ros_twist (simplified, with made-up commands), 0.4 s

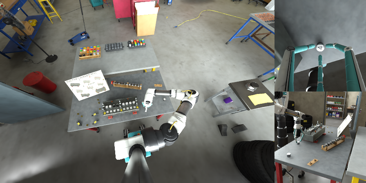R 352 -204 41, 0 0 -100, -80 -60 0, 47, tips 0 -30 200, 26 15 200, -26 15 200. Base. Camera 43 -24 1143, 45 -10 -89, -23 -97 0

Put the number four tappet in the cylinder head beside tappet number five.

twist: {linear: {x: 0.000, y: -0.001, z: -0.015}, angular: {x: 0.00, y: 0.00, z: 0.01}}
gripper: {position: 0.047}
thumb: {thumb_x: 0.000, thumb_y: 0.000, thumb_z: 0.000}
index: {index_x: 0.000, index_y: 0.000, index_z: 0.000}
middle: {middle_x: 0.000, middle_y: 0.000, middle_z: 0.000}
cmd_vel: {linear: {x: 0.000, y: 0.000}, angular: {z: 0.000}}
